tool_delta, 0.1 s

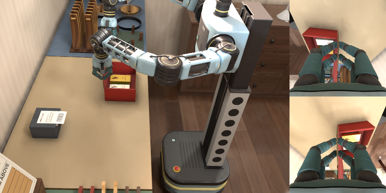R -153 789 1335, -3 97 -26, 99 0 -12, 0, tips 19 -7 130, 19 6 130, -19 6 130, -19 -6 131. L -150 789 1046, -3 97 26, -99 0 -11, 0, tips 19 7 130, 19 -5 131, -19 -6 130, -19 6 130. Base. Camera 1803, 3 66 75, 100 -5 0

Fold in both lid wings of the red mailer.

R498520500514499541500t500519489i500471479m500468478r500532478 L498481500486499458501t500481489i500531478m500531478r500470479 B500500500
